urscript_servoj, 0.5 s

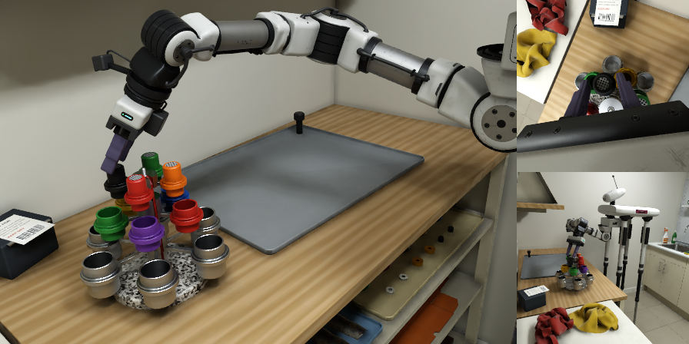R joints -2 107 -84 87 -99 78 56, 698 477 240, 42 31 -85, 59 -80 0, 42. Torso joints 669. Base. Camera 9 852 541, 63 -65 -41, -73 -68 -5
servoj([-0.0424, 1.8702, -1.4670, 1.5249, -1.7281, 1.3645, 0.9857])
rq_move(157)
set_torso([0.669])
set_base([0.000, 0.000, 0.0000])

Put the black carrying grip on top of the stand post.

servoj([0.1357, 1.9045, -1.3953, 1.6204, -1.6659, 1.4046, 0.9701])
set_base([0.000, 0.000, -0.0004])
